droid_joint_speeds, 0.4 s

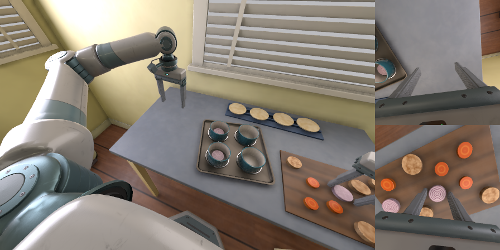R joints 114 69 -121 122 -87 78 -102, 482 -396 27, 0 0 -100, 47 88 0, 62. L joints 94 57 -80 112 97 -101 56, 544 328 127, 0 0 -100, 0 100 0, 103. Torso joints 639. Base. Camera 126 36 504, 61 31 -73, 45 -89 0

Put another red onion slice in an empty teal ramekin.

[0.00, -0.01, 0.00, -0.01, 0.01, 0.00, 0.02, 0.61, 0.00, 0.00, 0.00, 0.00, 0.00, 0.00, 0.00, 0.20, 0.000, 0.000, 0.000, 0.000]
